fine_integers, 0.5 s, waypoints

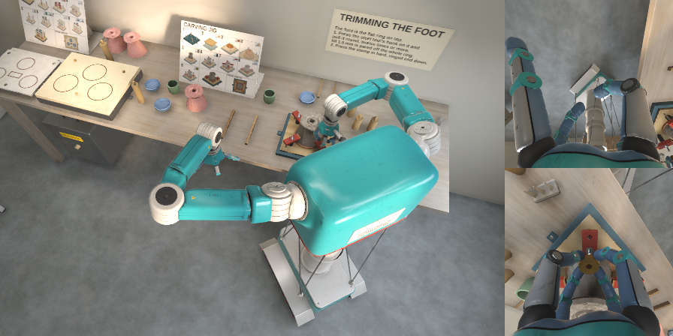R 320 -106 121, 0 0 -100, 65 76 0, 23, tips 0 -18 122, 18 0 122, 0 18 122, -18 0 123. L 352 377 173, 0 1 -100, 100 -5 0, 22, tips 0 18 111, 94 0 110, 0 -17 111, -94 0 110. Base. Camera -308 513 1256, 47 -21 -86, -41 -91 0
31964,-10591,12082,10973,29432,54,2279,0,-1784,12240,1839,0,12221,0,1835,12236,-1785,0,12255,35219,37708,17349,-22749,-21546,-130,2204,0,1802,11137,9434,0,11027,0,-1743,11081,-9448,0,11015,0,0,0

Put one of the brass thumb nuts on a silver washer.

32171,-10462,10329,10961,29432,58,805,0,-772,11798,520,0,11569,0,357,11495,-320,0,11509,35214,37697,17358,-22749,-21547,-133,2211,0,1810,11142,9661,0,10846,0,-1710,11085,-9652,0,10850,8,0,0
